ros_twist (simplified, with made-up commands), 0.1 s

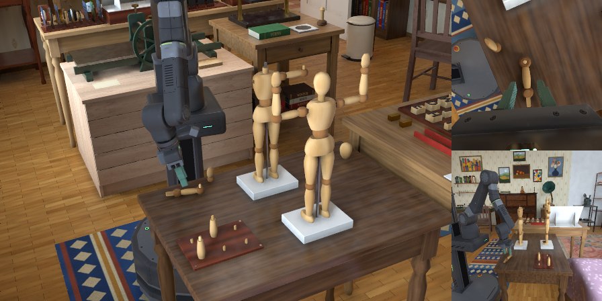R 465 -83 800, 2 26 -97, 100 -10 0, 39. Base. Camera 1894 -256 1638, -87 19 -46, 24 97 -5

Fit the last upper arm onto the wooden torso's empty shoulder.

twist: {linear: {x: 0.003, y: 0.013, z: -0.037}, angular: {x: 0.00, y: 0.00, z: 0.00}}
gripper: {position: 0.039}
cmd_vel: {linear: {x: 0.000, y: 0.000}, angular: {z: 0.00}}
